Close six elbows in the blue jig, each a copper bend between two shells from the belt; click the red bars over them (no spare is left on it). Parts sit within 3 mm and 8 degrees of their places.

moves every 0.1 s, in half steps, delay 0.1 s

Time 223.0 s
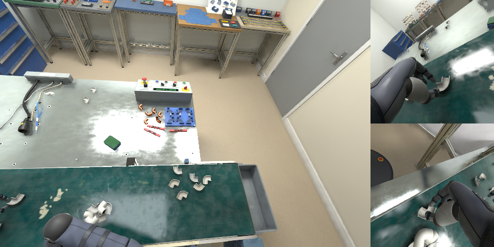C557 R414707235518597514418522448004t515533624i516561625m506544574r490540566l479539560e496660217 L335707266496597523527523406006t515468624i516438626m507456575r490460566l479461560e324665154

hold
R501504497500506500500 L502506499498494501500
R503512497500508500500e510498503 L502512499499492503500
R504528499500506500500e510494504 L502526499500494500500
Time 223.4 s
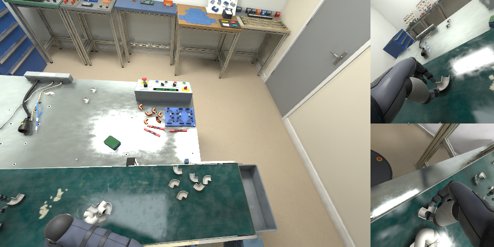C557 R414708235518597513416522450004t515533624i516561625m506544574r490540566l479539560e497661217 L335708266495597522529522407006t515468624i516438626m507456575r490460566l479461560e325665154

R502538499e505496502 L502540499500498500500
R502536499e503498501 L500536500
R500524500e501496502 L499526498
R501514502 L499514498
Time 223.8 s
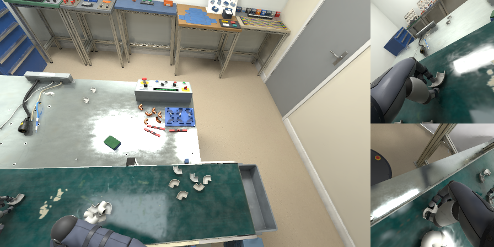C557 R414716235518597513416522451004t515533624i516561625m506544574r490540566l479539560e498660217 L335716266494597522531523408006t515468624i516438626m507456575r490460566l479461560e326669154

R500508500t500504500i500498500 L500508500t500497501i500505500
R502506499i500497500 L500504500i501506500
Rt500504500i500497500 L502504499t501495500i501506500
R500502500t500504500i500497500 Lt501494500i501506500
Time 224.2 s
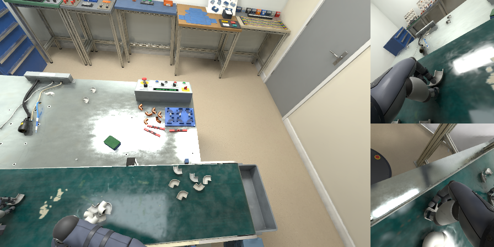C557 R414717235518597513416522451000t515536624i516558625m506544574r490540566l479539560e498660217 L335717266494597522531523408001t515465625i516442626m507456575r490460566l479461560e327670154

R500502500t500504500i500497500 Lt500494499i500505499
Rt500504500i500497500 Lt500495500i500504499
R503498501t500504500i500496500 L501498502t500498499i501504499
R507476501500506500500t500501500e508480510 L503478501500502500500t500496498i501506498m500500497r500500498l500500498
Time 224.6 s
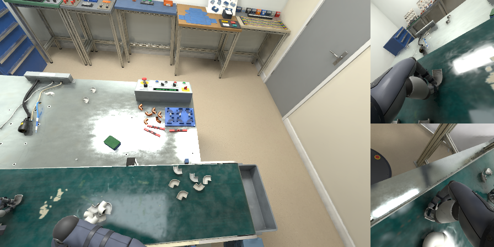C557 R414717235518597513416522451000t515540624i516555625m506544574r490540566l479539560e498660217 L335718266494597522531522408000t515459625i516448626m507456575r490460566l479461560e327670154

R517454506500514500500t501503499i501497499m500500499r500500499l500500499e528468515 L513456501500504500500r500500497
R555452514500538500500t501504498m500500497r500500498l500500498e571472515 L551450503500514500500t500497499m500500497r500500497l500500497e494482511
R594462525500560500500t501507498i501496499r500500497l500500497 L591458506500524500500m500500497r500500497e502492521
R616476531500570500500t500506499m500500497r500500497 L614472510500530500500i501504499m500500497r500499498l500499498
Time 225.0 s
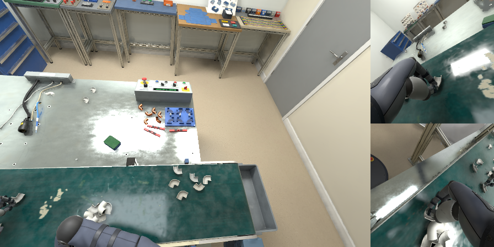C557 R423709237521597509407523470000t515541624i517555625m506544572r491540565l479539558e507655220 L343709266496597522524522405000t514460624i517449625m507456571r490460563l479461557e326667155

R621488533498572501500t500505499m500500497l500501498 L623488511500532500500t501496499
R619496532498574501500i500495498m500500497r499501498l500501498 L621496512500530500500r500499499
R616498531499574498500 L619498510500530500500
R616500531499572498500 L619498510500532500500
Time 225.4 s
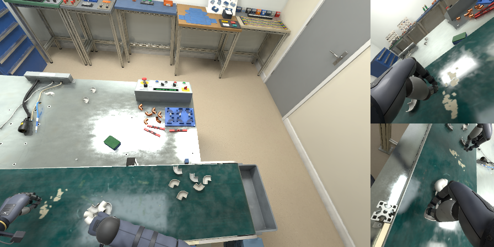C557 R449706244522598496405522524000t515542625i516554626m507544569r490540562l478540556e534653216 L370707269501597522501522403000t514460624i517449626m507456569r490459561l479460555e330671162

R620500531500572500500 L620500510499532498500
R621500533500572500500e583486456 L620500510499530498500
R621500533499572498500 L620500510500530500500
R619500532499574498500 L620502510500530500500t501496499
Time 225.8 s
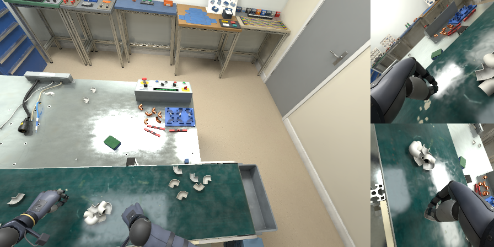C557 R476706251516598486432522570000t515542625i516554626m507544568r490541561l478540555e555652207 L397707271506598521478522405000t514460624i517449626m507456569r490459561l479460555e339677173

R620500529499574498500 L620502510500530500500e553510552
R620500529500572500500 L619504510499532498500e555506551
R620500531500572500500 L617508511501530497500e561506549
R622500530499572498500 L607516509502526499500
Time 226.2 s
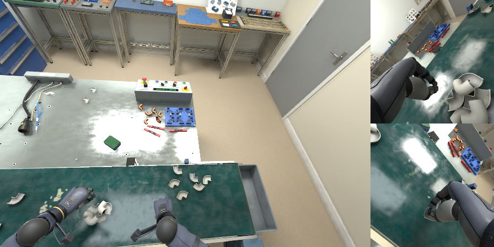C557 R502706257506598479481522596000t515542625i516554626m507544568r490541561l478540555e568650196 L424708274511598518456522413000t514460624i517449626m507456569r490459561l479460555e351680185

R622500529499572498500 L589520507500524500500i501504499
R620500529499572498500 L560518504500518500500t501497499
R620500529499572498500 L534510504502510499500
R619500528499572498500e511490489 L515506500
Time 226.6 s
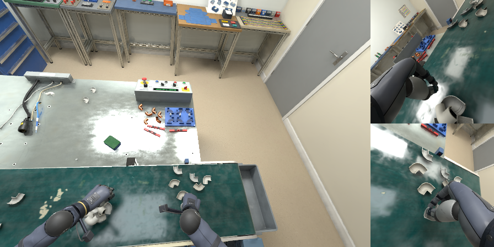C557 R529706264493597478534523591000t515542625i516554626m507544568r490541561l478540555e574648189 L441711275514598517443522421000t515460624i518449626m507456569r490459561l479460555e363681192

R619500528501572497500e507488495 Li500503499
R620500529502572499500
R620502529500572500500
R619506528499572498500
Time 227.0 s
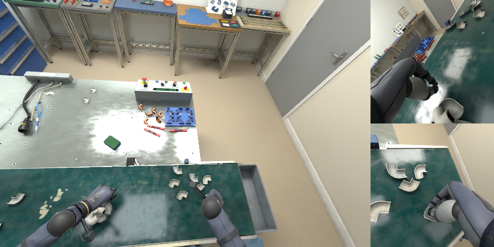C557 R556707271482597485578523559000t515542625i516554626m507544568r490541561l478540555e576647188 L442712275514597517442522422000t515461624i518450625m507456569r490459561l479460555e364681193

R614510527499572498500
R602516523499564498500
R586520521501554497500
R560516515501538497500
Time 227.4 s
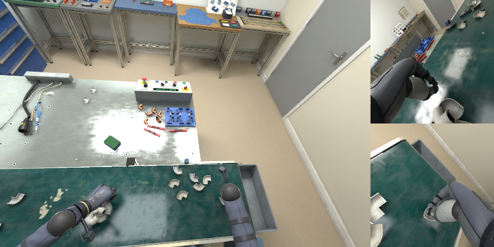C557 R580709277477597495596523512000t515542625i516554625m507544568r490541561l478540555e571648194 L442712275514597517442522422000t515461624i518450625m507456569r490459561l479460555e364681193

R533510508499524498500 Lt500496498
R515504505
Li500502499
R498500501502500499500 Lt501497499
